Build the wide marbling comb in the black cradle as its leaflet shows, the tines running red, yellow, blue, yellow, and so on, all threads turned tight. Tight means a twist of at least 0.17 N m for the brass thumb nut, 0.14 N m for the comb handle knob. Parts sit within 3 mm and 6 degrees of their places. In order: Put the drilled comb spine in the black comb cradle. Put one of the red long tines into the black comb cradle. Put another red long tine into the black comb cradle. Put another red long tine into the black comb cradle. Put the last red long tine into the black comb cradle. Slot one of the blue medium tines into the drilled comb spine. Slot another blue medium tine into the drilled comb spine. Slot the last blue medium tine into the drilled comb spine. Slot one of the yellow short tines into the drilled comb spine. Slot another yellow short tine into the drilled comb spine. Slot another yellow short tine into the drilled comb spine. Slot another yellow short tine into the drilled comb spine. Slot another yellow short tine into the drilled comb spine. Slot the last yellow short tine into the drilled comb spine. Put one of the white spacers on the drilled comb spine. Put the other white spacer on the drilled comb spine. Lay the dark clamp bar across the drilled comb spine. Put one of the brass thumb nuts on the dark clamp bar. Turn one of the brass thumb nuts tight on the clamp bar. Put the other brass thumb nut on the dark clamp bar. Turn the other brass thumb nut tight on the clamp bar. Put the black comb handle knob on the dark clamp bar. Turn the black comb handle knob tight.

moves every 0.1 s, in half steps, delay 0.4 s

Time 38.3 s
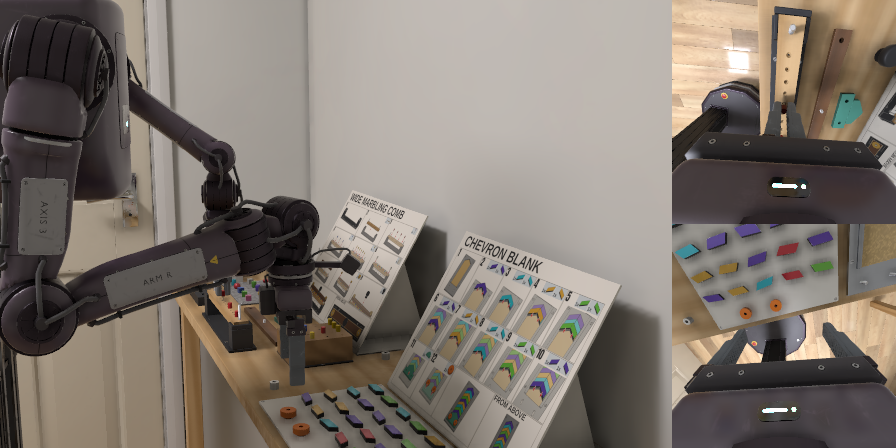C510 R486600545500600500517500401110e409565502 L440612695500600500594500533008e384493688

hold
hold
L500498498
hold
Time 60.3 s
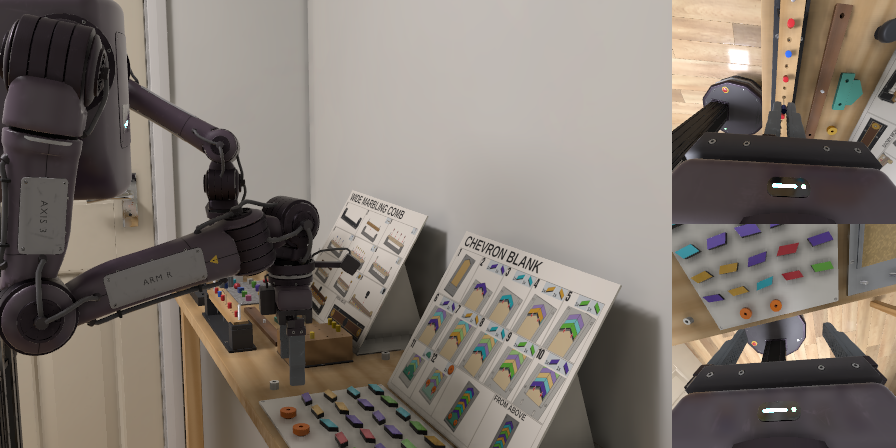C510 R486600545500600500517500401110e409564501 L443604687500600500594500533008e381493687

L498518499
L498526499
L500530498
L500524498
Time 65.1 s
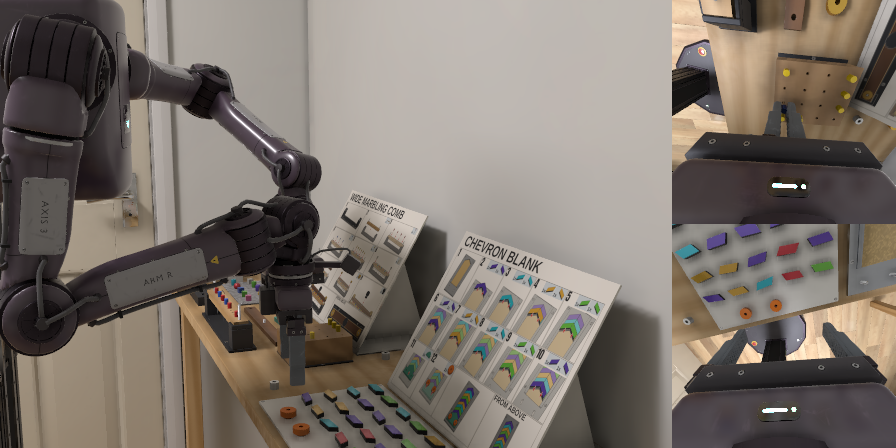C510 R486600545500600500517500401110e409565501 L481607637500600500594500533008e435499680

L425486571
L425492571
L427494570
L433494562
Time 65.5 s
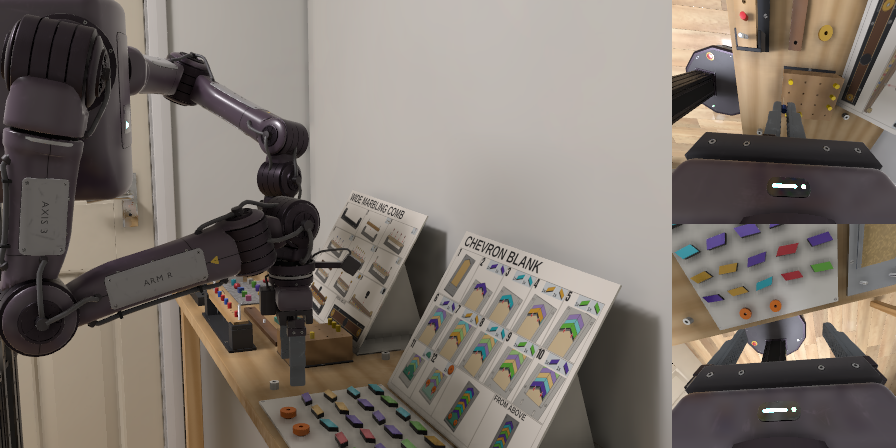C510 R485600545500600500517500401110e409565501 L470595649500600500594500533008e418494687

L443494554
L457500540
L468508529
L480518518
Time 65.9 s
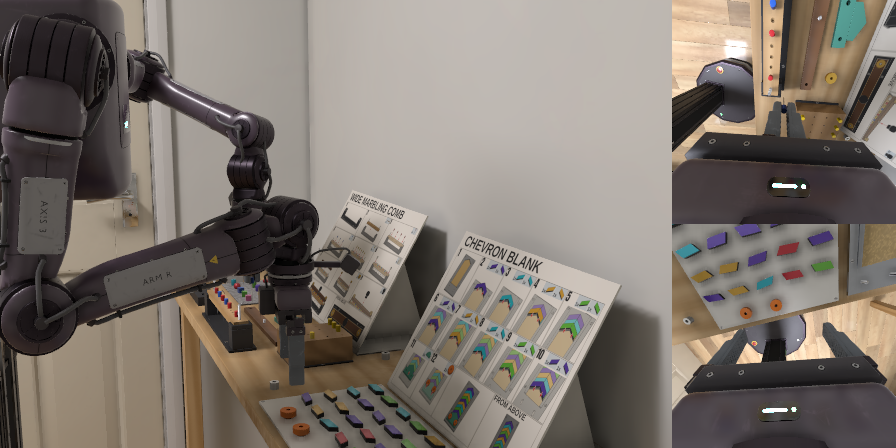C510 R485599545500600500517500401110e409565501 L455594664500600500594500533008e395492689

L490528509
L495530503
L496530499
L499524496
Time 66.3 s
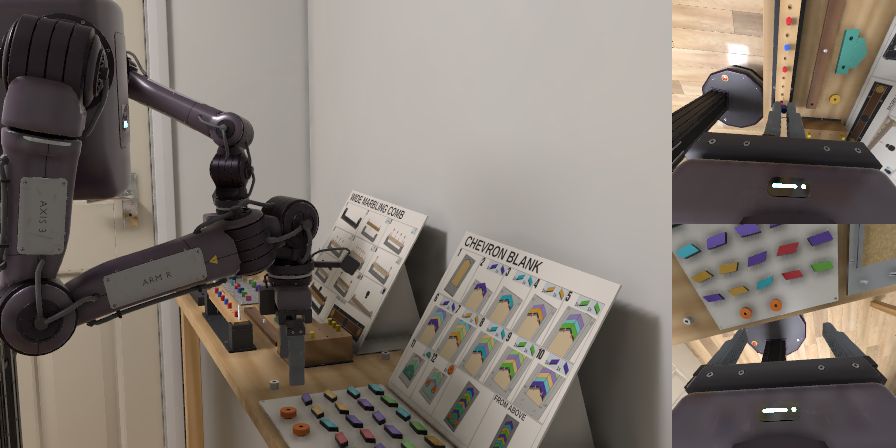C510 R485600545500600500517500401110e409565502 L449597670500600500594500533008e386492688

L497518497
L498510499
hold
hold
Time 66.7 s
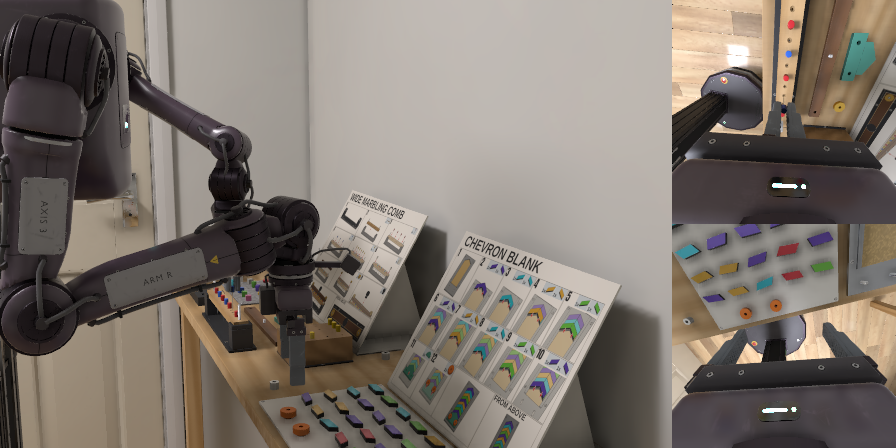C510 R486600545500600500517500401110e409565501 L448603670500600500594500533008e389492688

hold
L497506497
L497518497
L500528498
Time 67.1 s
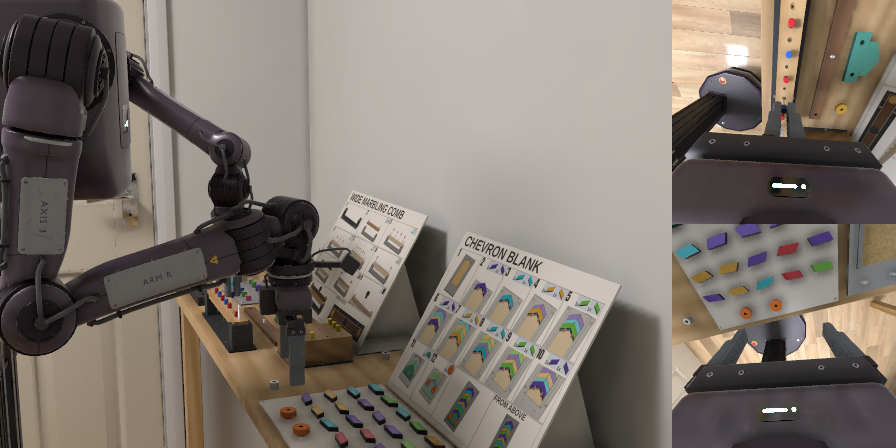C510 R486600545500600500517500401110e409565501 L448604671500600500594500533008e390493688

L500532498
L498524499
L500512498500500498512
L499504496
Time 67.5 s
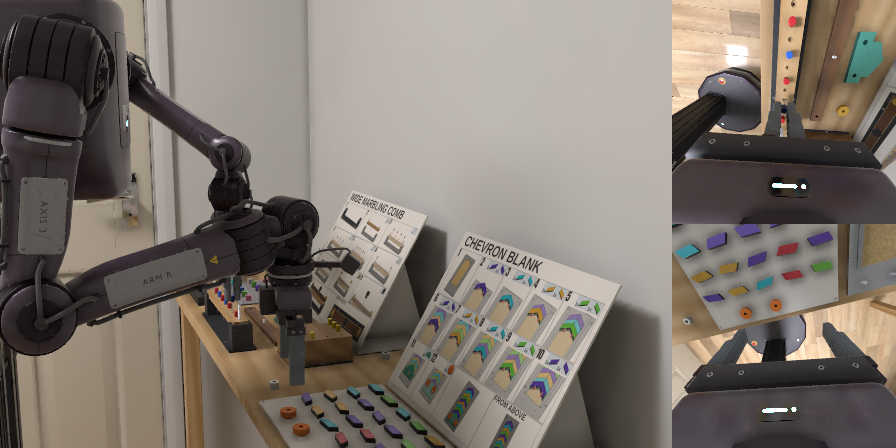C510 R485599545500600500517500401110e409565501 L448608671500600500594500533008e392493689

L497500497
hold
hold
hold
